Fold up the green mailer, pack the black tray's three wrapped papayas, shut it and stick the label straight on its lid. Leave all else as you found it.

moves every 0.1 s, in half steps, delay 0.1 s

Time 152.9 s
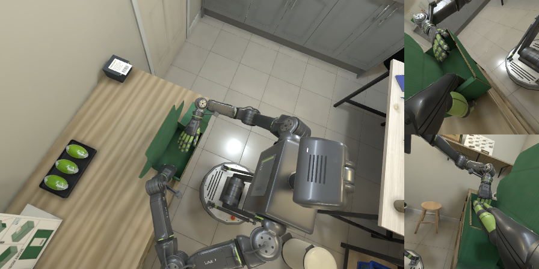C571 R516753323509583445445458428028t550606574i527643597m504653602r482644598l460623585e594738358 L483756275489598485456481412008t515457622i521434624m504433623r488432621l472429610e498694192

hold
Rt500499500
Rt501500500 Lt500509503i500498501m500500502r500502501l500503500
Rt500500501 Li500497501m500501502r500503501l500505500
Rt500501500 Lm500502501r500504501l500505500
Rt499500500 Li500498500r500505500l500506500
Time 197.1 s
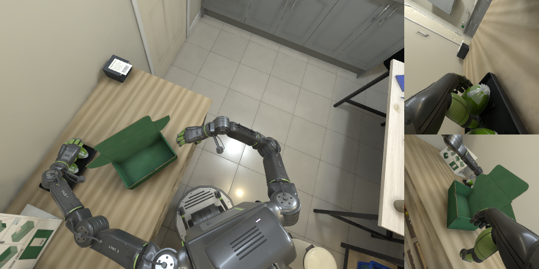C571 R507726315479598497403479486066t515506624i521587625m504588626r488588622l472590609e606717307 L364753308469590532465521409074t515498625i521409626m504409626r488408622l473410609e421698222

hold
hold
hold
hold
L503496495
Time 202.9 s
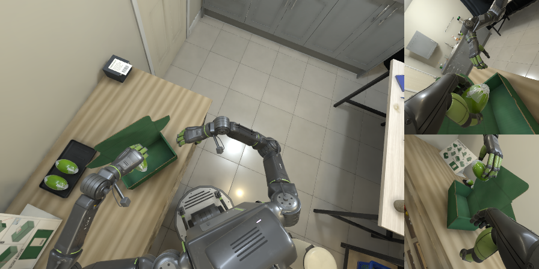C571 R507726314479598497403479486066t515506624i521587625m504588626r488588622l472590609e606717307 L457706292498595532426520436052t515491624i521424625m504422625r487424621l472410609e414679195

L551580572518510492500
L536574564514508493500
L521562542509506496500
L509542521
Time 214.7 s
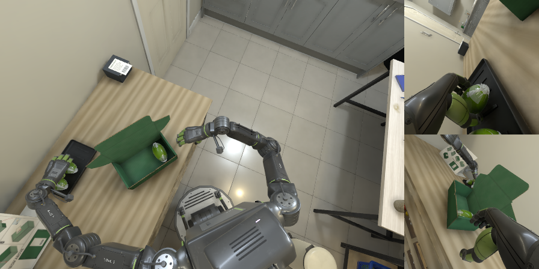C571 R507726315479598497403479486066t515506624i521587625m504588626r488588622l472590609e606717307 L355751289469589533464521409052t516492624i521425626m504423625r487425622l472428609e417695208

L520402493498504500500
L534390488496506499500
L552394482494512499500
L565402479492516498500
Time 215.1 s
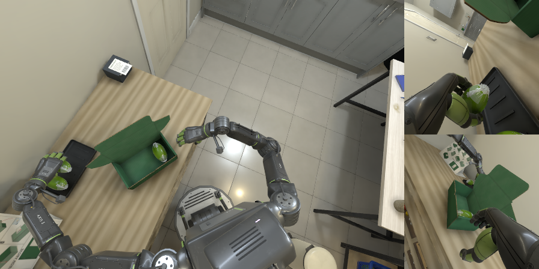C571 R507726314479598497403479486066t515506624i521587625m504588626r488588622l472590609e606717307 L360730287470590532461519410052t516492624i521425626m504423625r487425622l472428609e414684196

L571406478490518498500r500502499
L573410479488518497500
L573410479488520497500
L575412479488520497500
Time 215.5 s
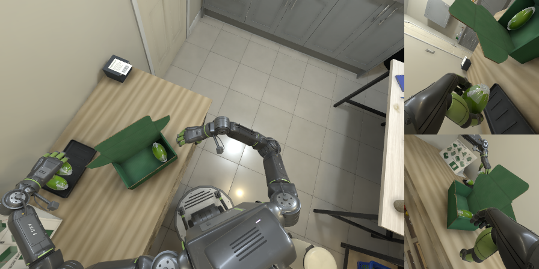C571 R507726314479598497403479486066t515506624i521587625m504588626r488588622l472590609e606717307 L373713283475592529451514414052t516492624i521426626m504423625r487425621l472428609e414678190

L577412478490522498500
Re498498501 L579414478490522498500e500476500
L583416479491520496500
L587420482491520496500
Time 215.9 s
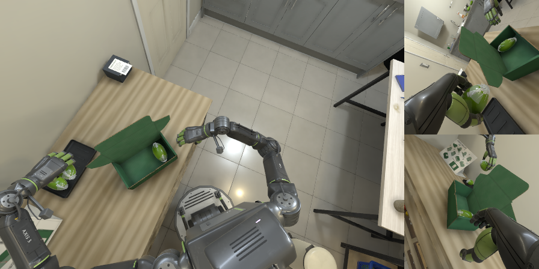C571 R507726314479598497403479486066t515506624i521587625m504588626r488588622l472590609e606717307 L389695279480595525439508421052t516492624i521426626m504423625r487425621l472428609e414674187

L589424482492520498500
L592428485494518499500
L598434487494514499500
L603452492496512499500
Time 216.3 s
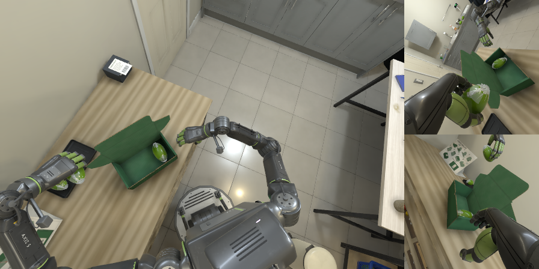C571 R507726315479598497403479486066t515506624i521587625m504588626r488588622l472590609e606717307 L407679275485596522429505430052t516492624i521426626m504423625r487425621l472428609e414670189

L609472500499512498500
L604504511500510498500
L595538523502508499500
L579568531502506499500
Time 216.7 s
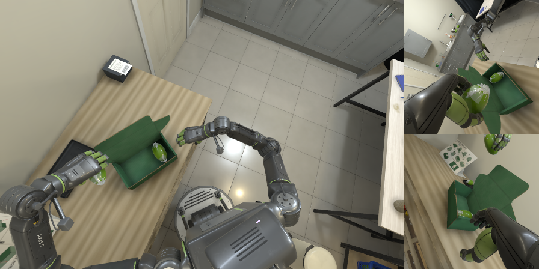C571 R507726314479598497403479486066t515506624i521587625m504588626r488588622l472590609e606717307 L429673275487597522423504436052t516492624i521426626m504423625r487425621l472428609e414669191

L563584538504506499500
L548592540504504499500e500518502
L540596540506504499500e499516506
L534598539506502501500
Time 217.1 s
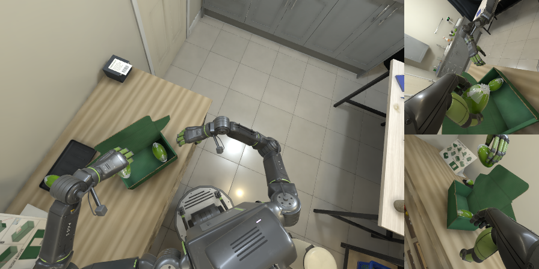C571 R507726315479598497403479486066t515506624i521587625m504588626r488588622l472590609e606717307 L443691283489596524421506439052t516492624i521426626m504423625r487425621l472428609e414672191

L531600541506502501500
L529600542506500499500
L525598543506500499500t501486500i499508499m500504500
L520584536
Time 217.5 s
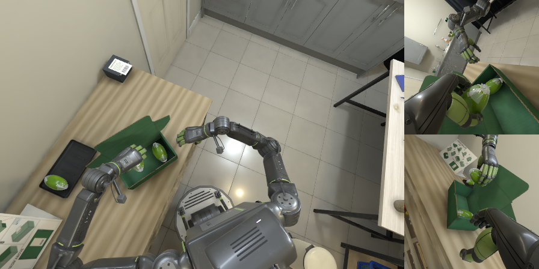C571 R507726315479598497403479486066t515506624i521587625m504588626r488588622l472590609e606717307 L451715293489595528420508441052t516492624i521426626m504423625r487425621l472428609e414679197

L513562524504500501500
L505534512
hold
hold
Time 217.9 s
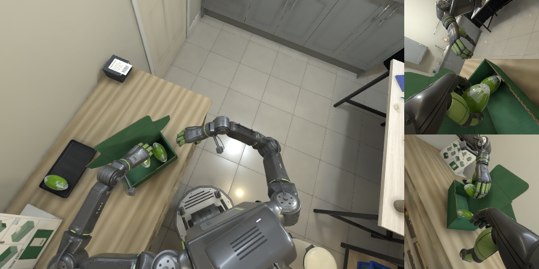C571 R507726315479598497403479486066t515506624i521587625m504588626r488588622l472590609e606717307 L453727297489595530420509441052t517492625i521425626m504423625r487425621l472428609e414682200

hold
L502498499
L502520500
L502560500t499486499i500509498r501501500
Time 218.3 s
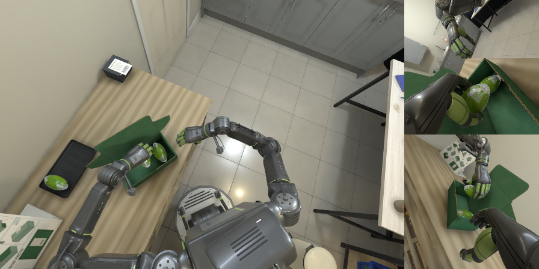C571 R507726315479598497403479486066t515506624i521587625m504588626r488588622l472590609e606717307 L453729297488595530420509441052t517491625i521425626m504423625r487425621l472428609e414683200

L502586500
L502590500
L502576500e503520511
L502556499
